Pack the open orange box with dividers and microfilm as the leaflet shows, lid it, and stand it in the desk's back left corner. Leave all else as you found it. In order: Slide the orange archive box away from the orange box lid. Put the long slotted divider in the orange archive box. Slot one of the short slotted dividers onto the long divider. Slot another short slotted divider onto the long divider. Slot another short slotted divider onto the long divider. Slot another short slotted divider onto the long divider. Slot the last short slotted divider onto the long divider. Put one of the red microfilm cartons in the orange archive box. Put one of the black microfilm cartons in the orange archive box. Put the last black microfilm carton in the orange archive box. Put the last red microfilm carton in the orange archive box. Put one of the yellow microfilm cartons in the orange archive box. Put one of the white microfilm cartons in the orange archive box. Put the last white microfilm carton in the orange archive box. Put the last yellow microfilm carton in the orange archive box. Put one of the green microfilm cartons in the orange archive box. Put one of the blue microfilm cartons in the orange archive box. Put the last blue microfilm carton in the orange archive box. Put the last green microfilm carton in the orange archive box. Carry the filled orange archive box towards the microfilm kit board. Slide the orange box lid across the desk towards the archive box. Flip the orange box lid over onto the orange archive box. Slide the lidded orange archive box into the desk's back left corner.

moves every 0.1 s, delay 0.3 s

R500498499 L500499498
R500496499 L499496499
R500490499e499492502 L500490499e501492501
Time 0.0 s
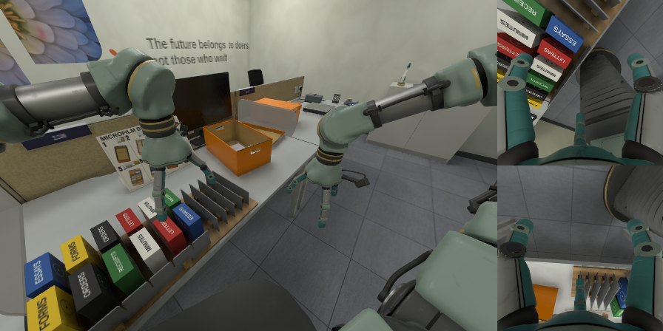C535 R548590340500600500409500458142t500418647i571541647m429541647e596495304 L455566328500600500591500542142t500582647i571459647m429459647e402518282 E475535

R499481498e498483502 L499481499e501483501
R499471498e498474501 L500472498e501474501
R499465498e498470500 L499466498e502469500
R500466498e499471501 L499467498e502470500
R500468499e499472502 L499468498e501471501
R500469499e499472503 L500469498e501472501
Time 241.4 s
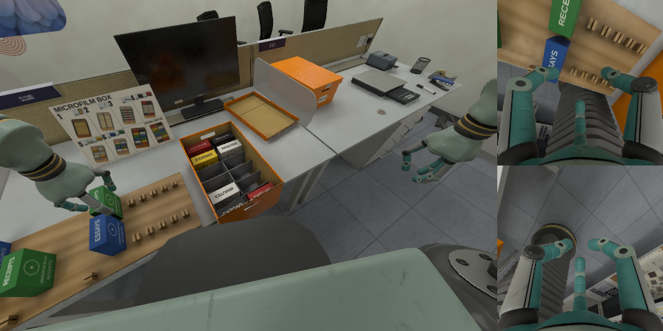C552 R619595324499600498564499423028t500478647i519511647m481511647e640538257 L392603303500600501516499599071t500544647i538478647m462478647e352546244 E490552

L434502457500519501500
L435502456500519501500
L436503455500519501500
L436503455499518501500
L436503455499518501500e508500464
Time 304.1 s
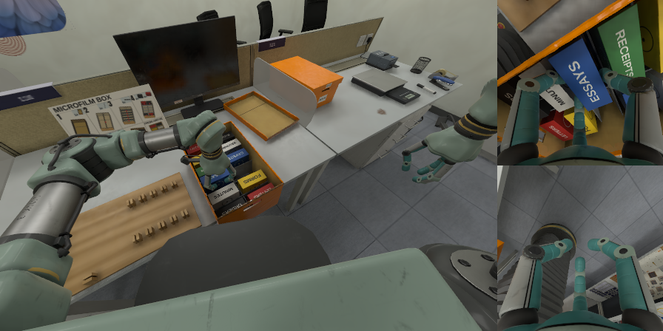C552 R619595323499600498564499423028t500478647i519511647m481511647e640538256 L470625335499600502448498585047t500540647i524486645m479486645e405568310 E490552

hold
hold
hold
Lt500486496i499504499m504506498
Lt500495499i500502500m501503500
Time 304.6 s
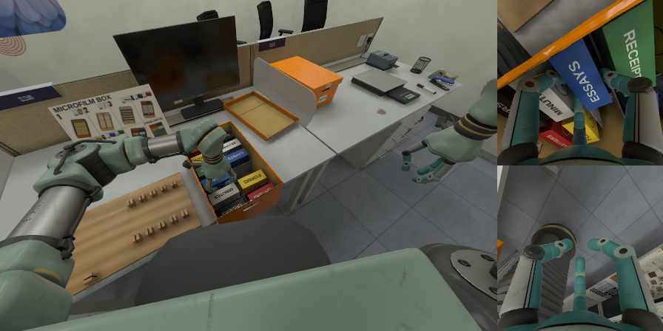C552 R619595323499600498564499423028t500478647i519511647m481511647e640538256 L470629335499600502448498585046t500540647i525486645m479486645e405571309 E490552

Lt500501500i501500500m499500500
Lt500503500i502500500m497500500
Lt500503500i503499500m496499500
Lt500503500i504498500m495499500
L499499499t500506500i512494501m485493501
Li512493502m486494501
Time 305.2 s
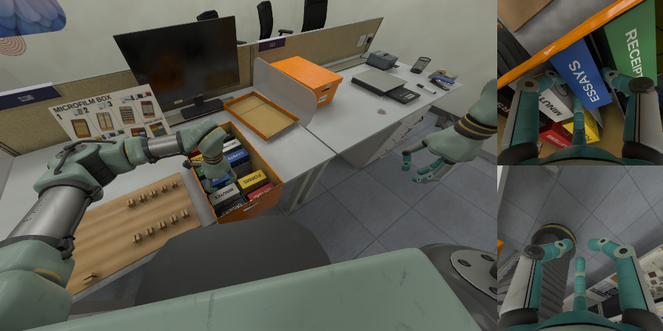C552 R619595323499600498564499423028t500478647i519511647m481511647e640538256 L470629335499600502448498585050t500542647i525485645m478484645e405571309 E490552

Li509495501
Lt500502499m496499500
Li501499500
hold
L499497499t500499500
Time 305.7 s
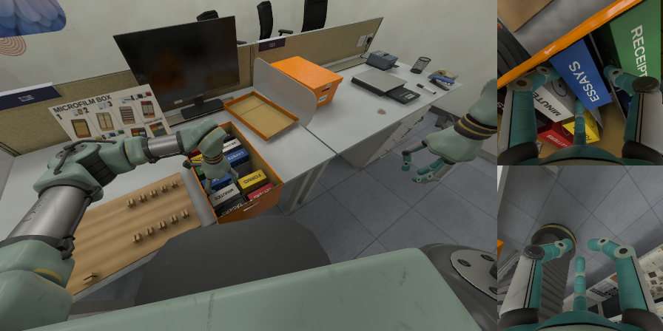C552 R619595323499600498564499423028t500478647i519511647m481511647e640538256 L470629335499600502448497585073t500548647i537479646m464478646e405571309 E490552

L499489498
L500478498
L500467498
L500458499499500499500
L498447499
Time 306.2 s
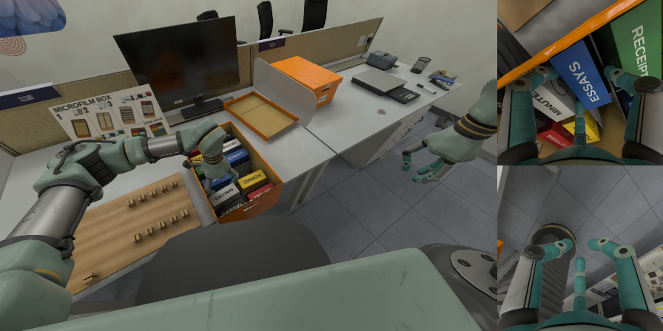C552 R619595323499600498564499423028t500478647i519511647m481511647e640538256 L470628335499600502448497585074t500548646i538478646m463478646e405571309 E490552

L493440497498501499500t500498500
L478446491498506500500t500496500
L461459483498512500500e466472485
L445475476499517500500e451482473
L434487472499520500500e442490463
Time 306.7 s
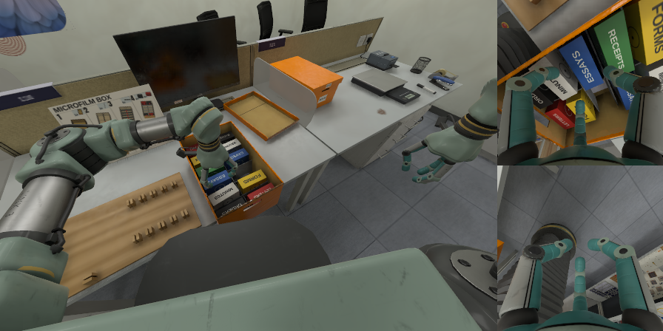C552 R619595323499600498564499423028t500478647i519511647m481511647e640538256 L470613335500600502448498585074t500548646i538478646m463479646e404560311 E490552

L430495471500522500500e438491455
L429498470499523500500e440492450
L429499470499523500500
L429499469499522500500
L429499468500522500500
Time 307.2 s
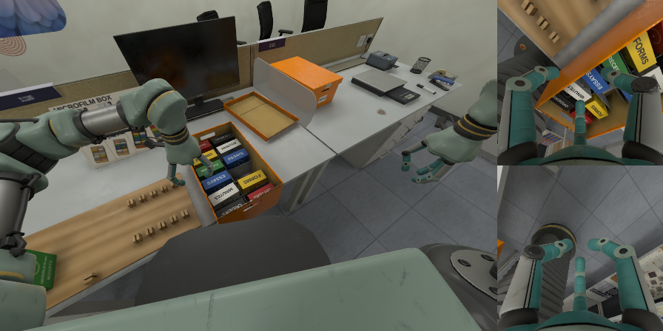C552 R619595323499600498564499423028t500478647i519511647m481511647e640538256 L451603328500600500466500594071t500544646i538478646m463479646e386553301 E490552

L429499467500522500500
L429500466500522500500
L430501465500522500500
L431501464500522500500
L431501463500523501500
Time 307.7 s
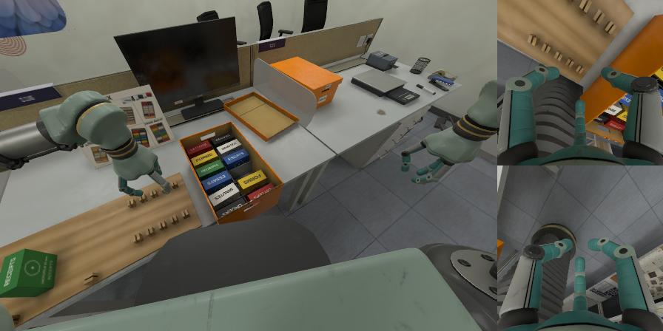C552 R619596324499600498564499423028t500478647i519511647m481511647e640538257 L424603316500600500495500600071t500544646i538478646m463479646e365550278 E490552

L432502462500523501500
L432502462500523501500
L433502461500523500500
L433503460499523500500
L434503458499523500500
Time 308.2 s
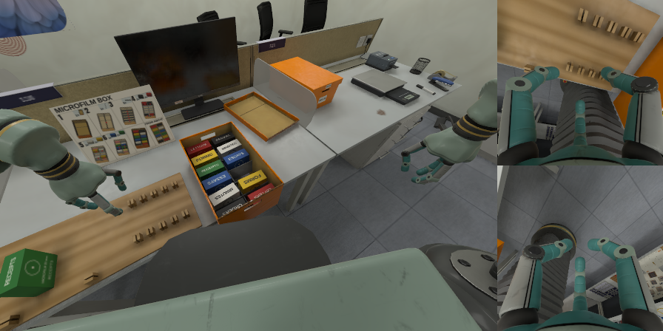C552 R619596324499600498564499423028t500478647i519511647m481511647e640538257 L398604303500600500524500597071t500544646i538478646m463479646e353547249 E490552

L435504458500523501500
L435504457500523501500e506504442
L435504457500523501500e508504447
L435504457500522500500e509503453
L436504458500522500500e509501459
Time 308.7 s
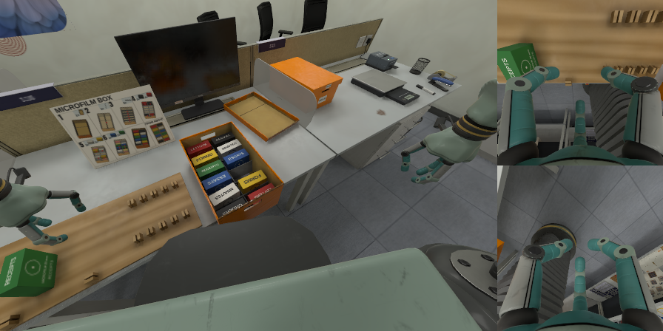C552 R619596324499600498564499423028t500478647i519511647m481511647e640538257 L373605289501600500552500585071t500544646i538478646m463479646e351547222 E490552

L440507460500523500500e509500467
L445511463500523501500e508499474
L459517471500520501500e505500483
L472521480500516501500e502500491
L486517489e501500496
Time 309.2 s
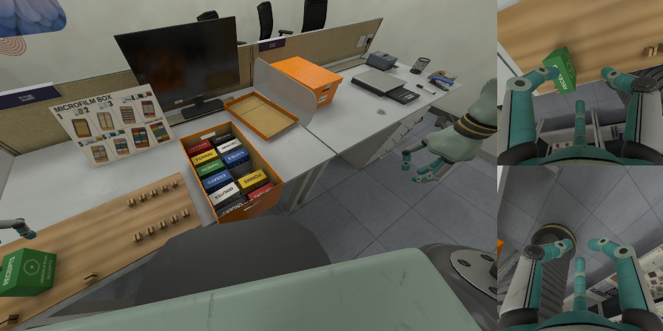C552 R619595324499600498564499423028t500478647i519511647m481511647e640538258 L348607274501600500575499567071t500544646i538478646m463479646e355547204 E490552

Le500500499
L498503498
hold
hold
hold
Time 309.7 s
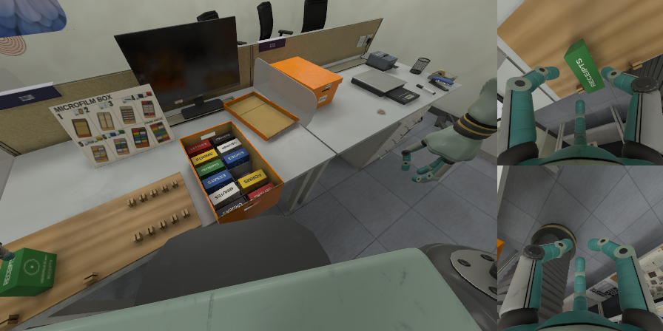C552 R619595324499600498564499423028t500478647i519511647m481511647e640538258 L337613266500600500586500551071t500544646i538478646m463479646e356547199 E490552

hold
hold
hold
L502499500
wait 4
L501507499
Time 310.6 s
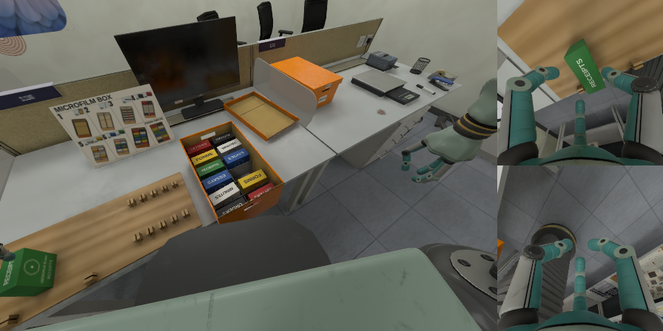C552 R619595324499600498564499423028t500478647i519511647m481511647e640538258 L337613266500600500586500550071t500544646i538478646m463479646e356547199 E490552

L501514499
L502521499500501500500
L502522500
L501523499
L501522499
L500521499
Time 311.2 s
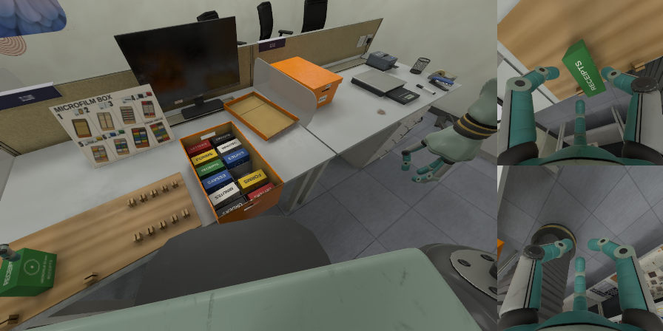C552 R619595324499600498564499423028t500478647i519511647m481511647e640538258 L337617266500600500587500550071t500544646i538478646m463479646e356548199 E490552

L501519499
L500513499
hold
hold
hold
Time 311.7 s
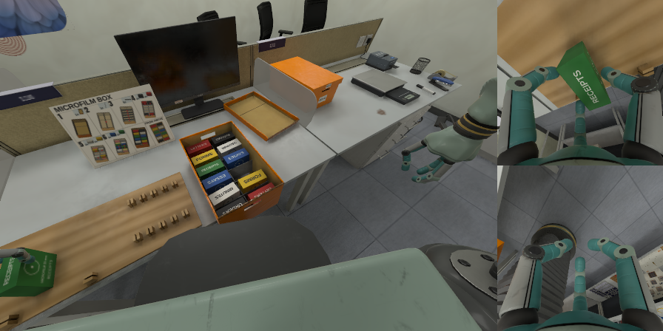C552 R619595324499600498564499423028t500478647i519511647m481511647e640538258 L337626266500600500587500550071t500544646i538478646m463479646e356548201 E490552

hold
Lt500496500i497502500m503502500
Lt500495500i496502500m504502500
Lt500495500i496502500m504502500
Lt500495500i496502500m504502500
Lt500495500i496503500m504502500
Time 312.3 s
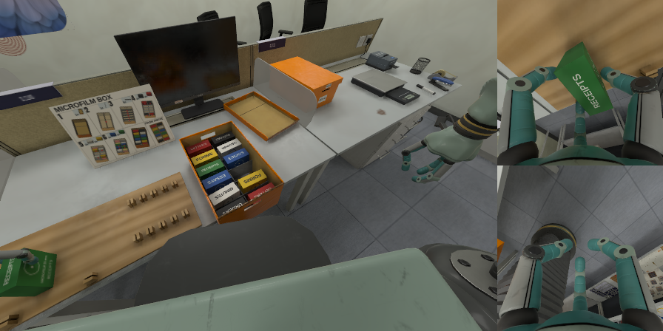C552 R619595324499600498564499423028t500478647i519511647m481511647e640538258 L337628266500600500587500550069t500542646i537479646m464479646e356548201 E490552

Lt500500501i496503500m500500501
Lt500501500i496503500m499500500
Li496503500
Li496503500
Lt500496499i497502499m504502499
L501499499t500490498i492505497m510506497
Lt500485496i486509494m516510495
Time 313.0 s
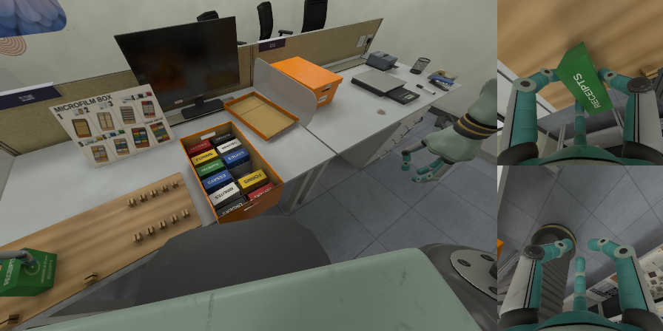C552 R619595324499600498564499423028t500478647i519511647m481511647e640538258 L337628266500600500587500550061t500539647i531481647m466480647e356548201 E490552

Lt500485496i485510494m515510495
Lt500484495i487511495
Lt500483496i492512497m507509498
Lt500485496i494512497m505510498
Li495512497m504510498
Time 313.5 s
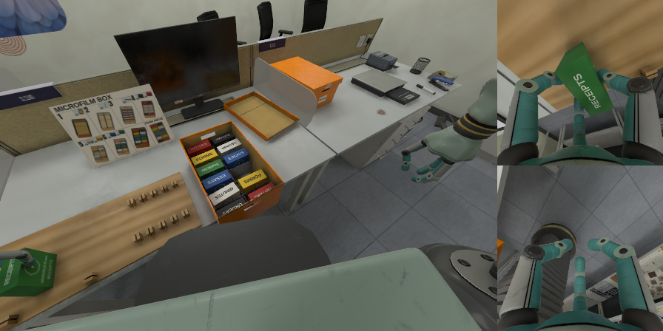C552 R619595324499600498564499423028t500478647i519511647m481511647e640538258 L337628266500600500587500550049t500537646i524482645m476483644e356548201 E490552

hold
Li495513497m504511498
L500497499
L500489499t500484496i496514497m503511498e502503498
L500479499
L500465500i497513496m502511497
L500454500
L501441499
L502431500i498513497m500511498
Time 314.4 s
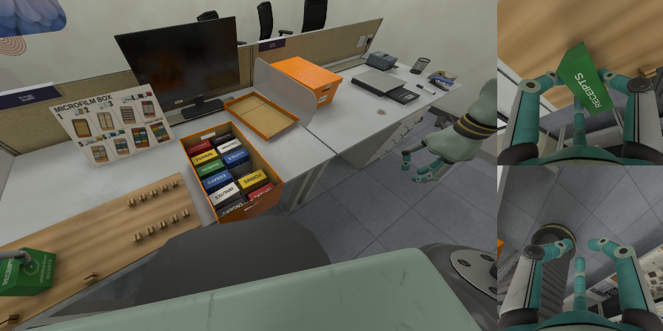C552 R619595324499600498564499423028t500478647i519511647m481511647e640538257 L337626266500600500587500550047t500538647i523485645m477484645e356549201 E490552

L507426503500498499500e499493503
L516429509500496499500
L532444519500491499500
L547462529500485500500
L559478536500481500500
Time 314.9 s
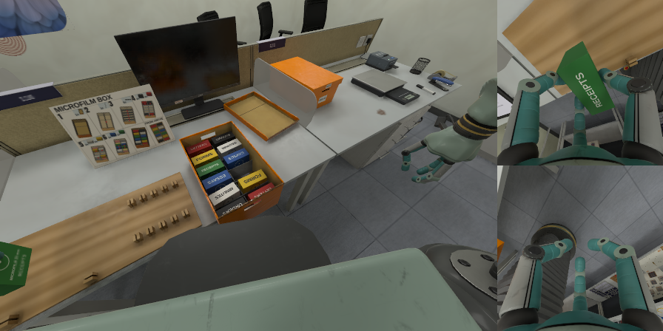C552 R619595324499600498564499423028t500478647i519511647m481511647e640538258 L338605267500600500587500550047t500539647i523485645m476485645e357546199 E490552

L564486540500480500500
L567490540500480500500
L567491540500480499500
L568492540500480499500
L568492540501480499500
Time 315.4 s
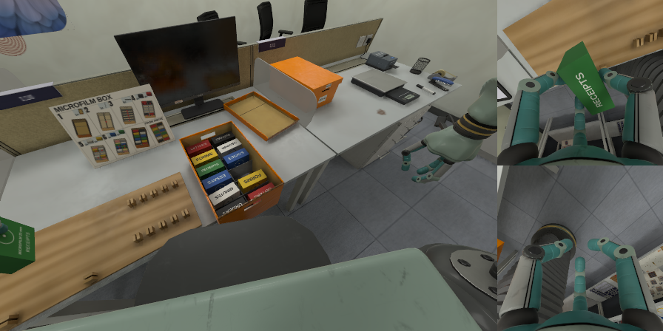C552 R619595324499600498564499423028t500478647i519511647m481511647e640538258 L354589277500600500577500564047t500539647i523486645m476485645e354545208 E490552

Re500501500 L568493539501480500500e500497570
L568494538501481500500
L569494538500481500500
L569494537500482499500
L570495537501481499500
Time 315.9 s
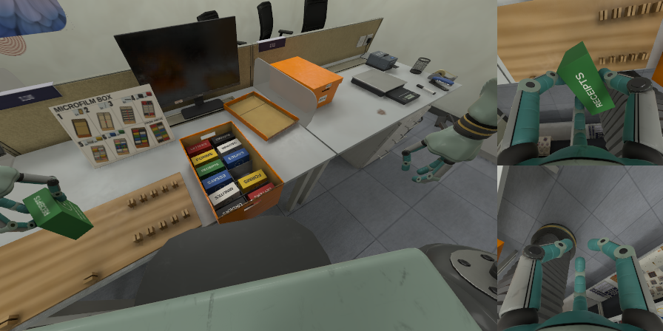C552 R619595324499600498564499423028t500478647i519511647m481511647e640538257 L380587293500600501557500582047t500539647i523486645m476485645e351545231 E490552

L570495536501480499500
L570496535501478499500
L571496534501477499500t500482494i498511498m499511498
L571497534501477499500
L571497534501478499500t500482495i490507496m510506496
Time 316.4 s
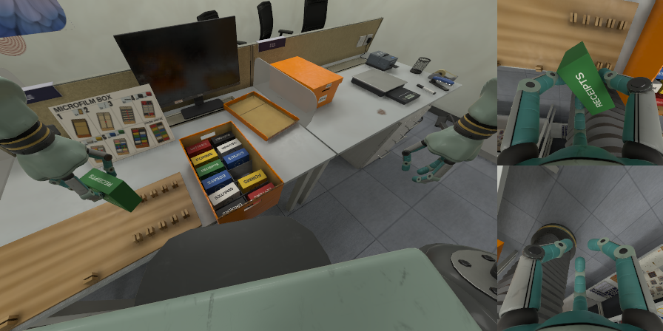C552 R619595324499600498564499423028t500478647i519511647m481511647e640538257 L406585307499600501536500593047t500539647i523486645m476485645e357545261 E490552

L571497533501478500500
L571497533500478500500
L571498532501479500500i492510495m507509496e562497556
L571498532501479499500
L571499532501480499500
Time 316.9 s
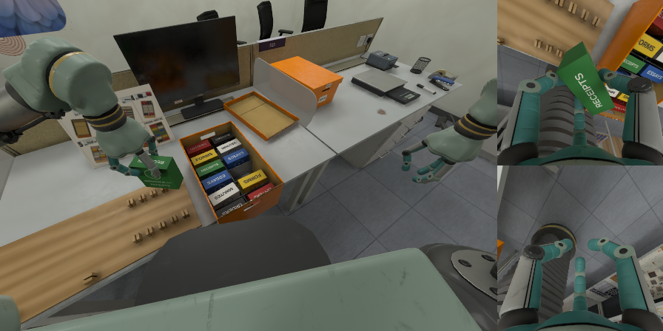C552 R619595324499600498564499423028t500478647i519511647m481511647e640538257 L433584321500600501507499600046t500538647i522484645m478484645e374547289 E490552

L571498532501479499500i494511496e566492539
L571498532501479500500e569493535
L570498531501480500500
L568499530501481500500i494512497m505510497e571494525
L564499528501482500500e567491519
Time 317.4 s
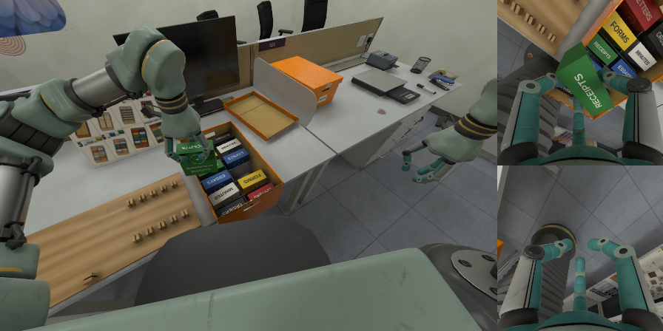C552 R619595323499600498564499423028t500478647i519511647m481511647e640538256 L460584334499600501479499598045t500538647i521484644m479484644e398546309 E490552

L553499524501484499500e556491513
L541497518501488499500e546493509
L525498511501492499500
L513498504
Li494512496m504511497
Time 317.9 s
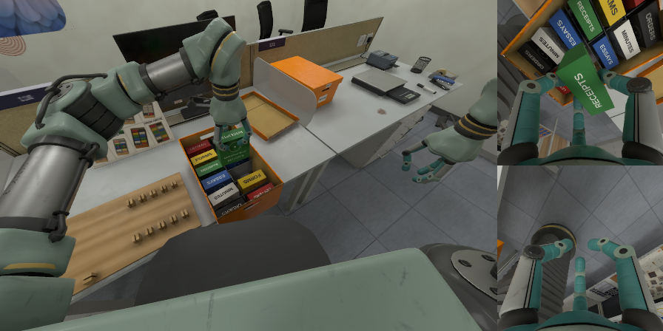C553 R619595323499600498564499423028t500478647i519511647m481511647e639538256 L486584345498600501455499589045t500538647i521484645m479484644e423542318 E490552

hold
L500498499501500500500
hold
hold
Li495513495m504510497
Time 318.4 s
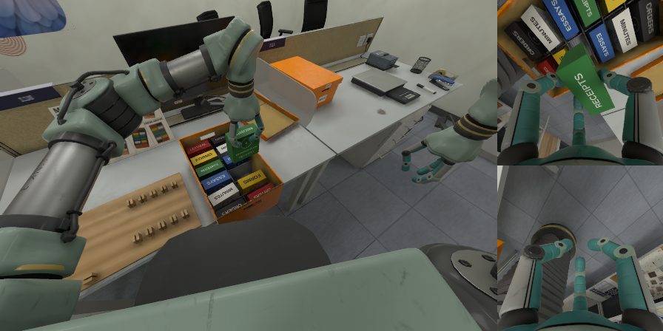C552 R619595323499600498564499423028t500478647i519511647m481511647e639538256 L492585348499600501449499586045t500538647i521484645m479484644e430542319 E490552

hold
hold
hold
Li496512497m503510498
L498498498
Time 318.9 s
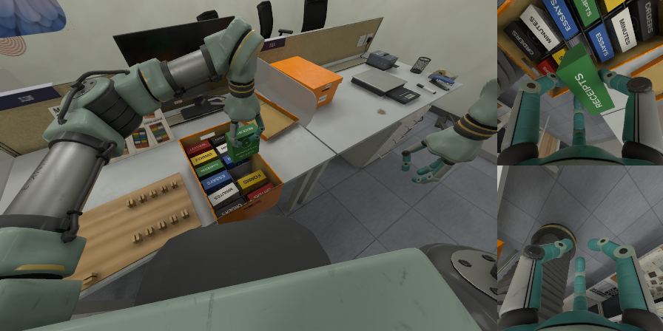C552 R619595323499600498564499423028t500478647i519511647m481511647e639538256 L492585349499600502449498586045t500538647i521484644m478485644e430541319 E490552

L497498498
hold
hold
hold
hold
L498509498501501499500i497513496m502511497
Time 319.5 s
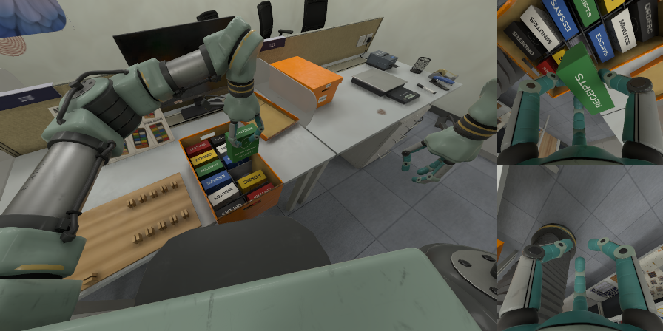C552 R619595323499600498564499423028t500478647i519511647m481511647e639538256 L492585348499600502449498586045t500538647i521484644m478485645e430541319 E490552

L498521498502501498500
L497539498
L498552498
L499558498
L499559498
L499554498
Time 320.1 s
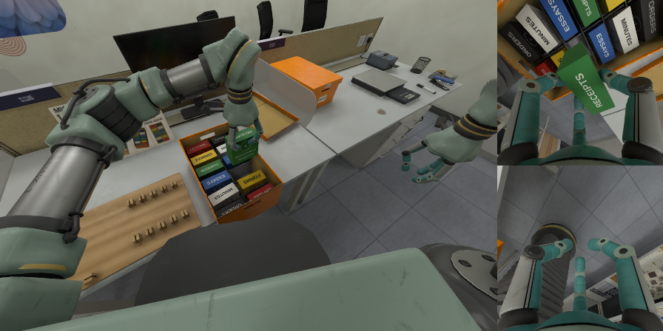C552 R619595323499600498564499423028t500478647i519511647m481511647e639538256 L492590348500600503450497586045t500539647i521485644m478485644e428546319 E490552

L499550498e500531496
L499545498i498513497m501510497
L499541498
L499535498
L500529498
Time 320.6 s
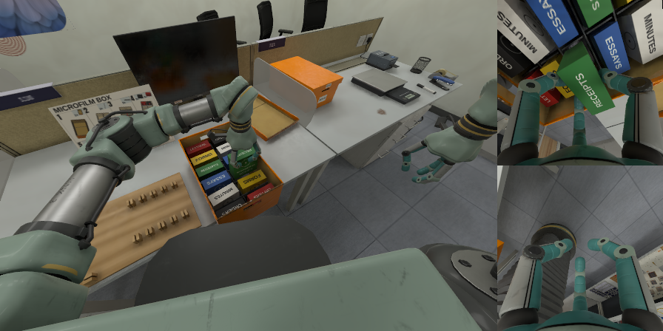C552 R619595323499600498564499423028t500478647i519511647m481511647e639538256 L492612348501600503450498586045t500539647i521485644m478485644e427561318 E490552

L500523498
L500518498i497512497m500511498
L500511498
hold
L499501499
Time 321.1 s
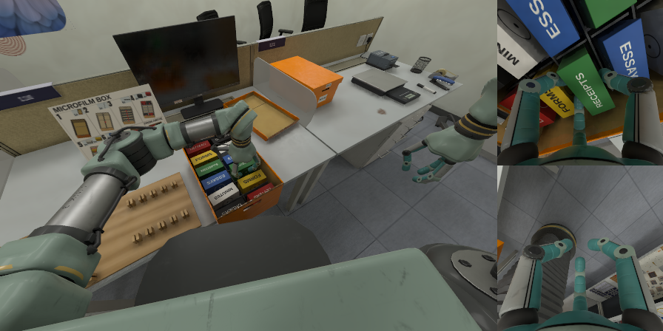C552 R619595323499600498564499423028t500478647i519511647m481511647e639538256 L492625348501600503450498586045t500539647i521485644m478485644e427569316 E490552

hold
hold
hold
Lt500491498i498505499m501504499
Lt500499500i500500501m501500500
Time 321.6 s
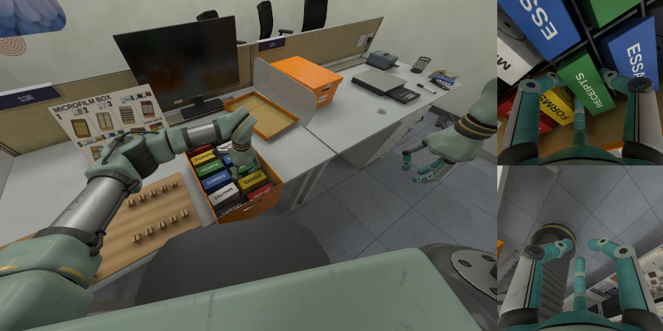C552 R619595323499600498564499423028t500478647i519511647m481511647e639538256 L492629348501600503450498586045t500539647i521485644m478486644e428571316 E490552

Lt500501500i501499500m499499500
Lt500502500i503499500m497499500
Lt500503500i504499500m496499500
Lt500506500i512495501m488495501
Li515494502m485494502
Lt500503499m484493502
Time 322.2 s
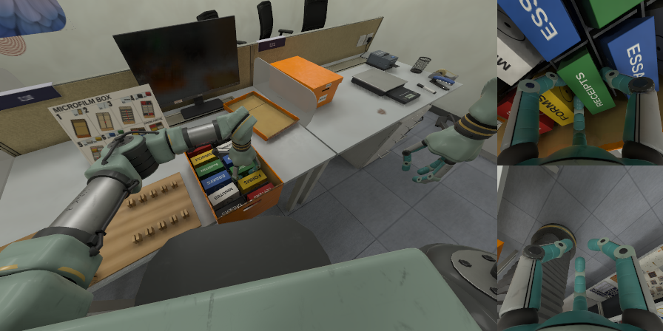C552 R619595323499600498564499423028t500478647i519511647m481511647e639538256 L492629348501600503450498586050t500542647i523484644m477484644e428571316 E490552

Li506498501m492497501
Lm498499500
Li501500500m502500500
hold
L500494498
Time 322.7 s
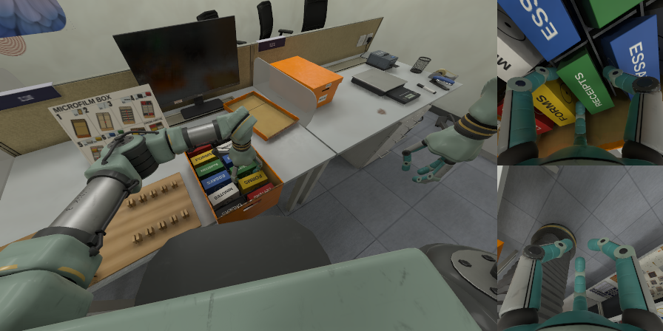C552 R619595323499600498564499423028t500478647i519511647m481511647e639538256 L492629348501600503450497586074t500547646i537478646m461478646e427571316 E490552

L500485498
L499475499
L499466499
L498457499499500500500t500498500
L498448498t500496500
L490442497
L479441493498500500500t500498500
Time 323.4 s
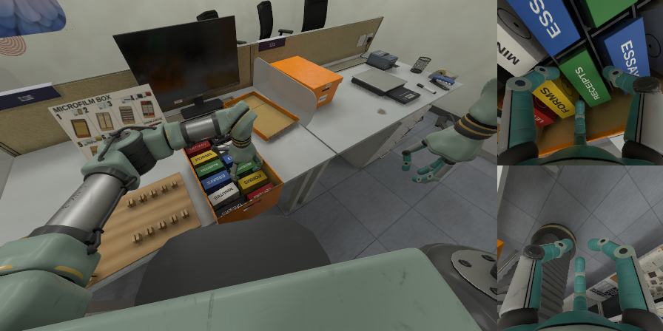C552 R619595323499600498564499423028t500478647i519511647m481511647e639538256 L492623348501600504450497586073t500547646i538478646m463478646e427568317 E490552

L465447489498499500500
L456458486498499500500
L454470486
L459479487e467489490
L470487491499500500500e476494492
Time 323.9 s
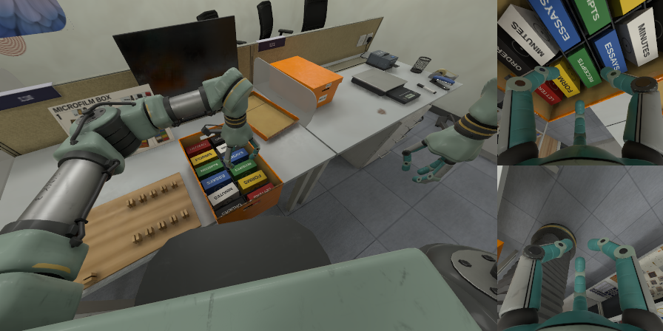C552 R619595323499600498564499423028t500478647i519511647m481511647e639538256 L487603347501600502450499586071t500544646i538478646m463478646e422553318 E490552

L482492494e489499496
Le497500499
hold
hold
hold
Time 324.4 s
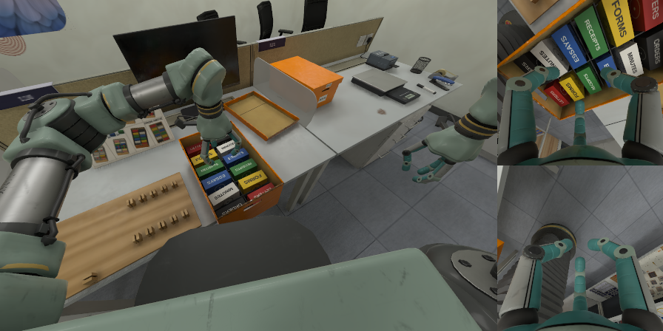C552 R619595323499600498564499423028t500478647i519511647m481511647e640538256 L473595343501600501449500586071t500544646i538478646m463478646e410548314 E490552

hold
L499499498500500500500t500502501i502499501m498499501
Lt500511503i510494503m490495503
Lt500524503i521487503m478488503
Lt500529501i527484500m473485500
Lt500525498i524486497m476486497
Lt500515497
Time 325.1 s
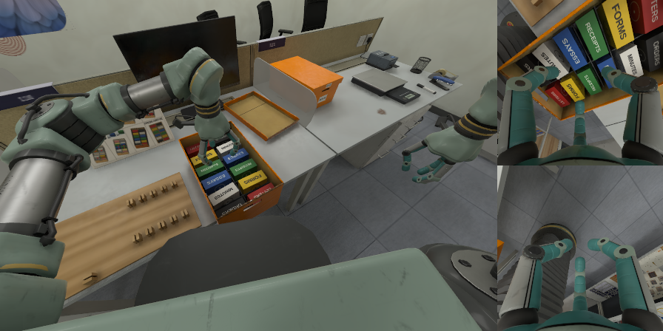C552 R619595323499600498564499423028t500478647i519511647m481511647e640538256 L473595343500600500449500586077t500547648i540477648m460476647e409549314 E490552

Lt500510497m493496498
hold
Lt500502500
hold
Rt500497501i502502501m498501501
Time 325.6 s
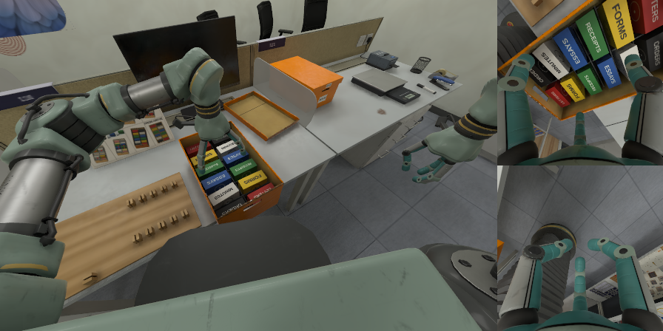C552 R619595323499600498564499423028t500478647i519511647m481511647e640538256 L473595343500600500449500586142t500580647i570459647m430459647e409549314 E490552

Rt500483505i515509505m485509505 Lt500499500
Rt500464505i533519505m467519505
Rt500453501i544525500m456526500
Rt500459496i539522495m461522495
Rt500474494m476514494
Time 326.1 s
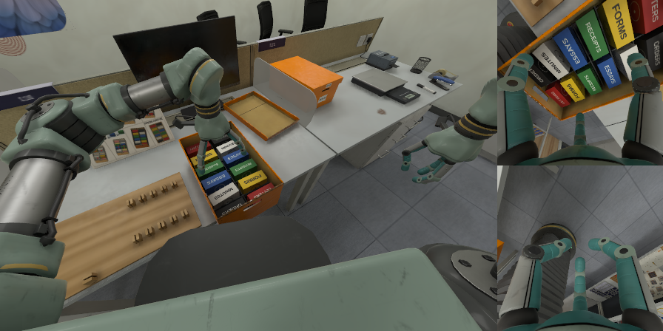C552 R619595323499600498564499423036t500473649i522513648m478513648e640538256 L473595343500600500449500586142t500582647i571459647m429459646e409549314 E490552

Rt500486496
hold
hold
hold
Rt500501500 B500501497
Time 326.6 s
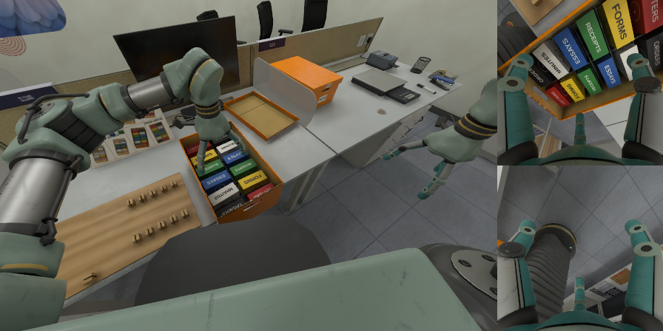C552 R619595323499600498564499423142t500420647i570540647m430540647e640538256 L473595343500600500449500586142t500582647i571459647m429459646e409549314 E490552

B500503487
B499506473
B499509458
L499498498 B499512446
B499515435
